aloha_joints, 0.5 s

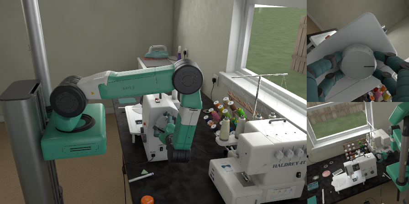R joints 11 74 115 79 88 -154, 426 182 234, 0 100 0, 58 0 81, 52, tips 19 -33 146, 18 35 146, -18 33 146, -18 -32 146. Torso joints 928. Camera 179 -853 795, 17 90 -40, 98 -19 0
[0.186, 1.292, 2.014, 1.386, 1.537, -2.683, 0.41, 0.019, -0.033, 0.146, 0.018, 0.035, 0.146, -0.018, 0.033, 0.146, -0.018, -0.032, 0.146, 0.928]

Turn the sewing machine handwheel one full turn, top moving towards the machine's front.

[0.189, 1.286, 2.022, 1.385, 1.532, -2.993, 0.29, 0.019, -0.014, 0.140, 0.019, 0.007, 0.136, -0.018, 0.006, 0.137, -0.018, -0.006, 0.137, 0.928]
